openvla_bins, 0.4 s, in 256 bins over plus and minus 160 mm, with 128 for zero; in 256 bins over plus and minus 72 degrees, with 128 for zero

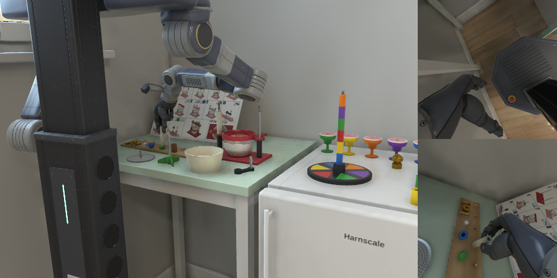R -179 -38 1473, 3 97 23, -45 -19 87, 10, tips 15 34 124, 24 59 125, 6 58 125, -10 40 66, -21 39 59. L -394 371 1282, -21 87 -44, -28 -49 -83, 96, tips 15 12 123, 21 -106 124, 4 -106 125, -13 -107 122, -28 -104 102. Base. Camera 1218, -3 -97 -23

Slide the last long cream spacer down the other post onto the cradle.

128 121 126 128 128 128 0 129 136 124 127 124 126 127 124 126 128 128 126 129 128 125 128 128 128 128 128 128 255 128 128 128 128 128 128 128 128 128 128 128 128 128 128 128 128 128 128
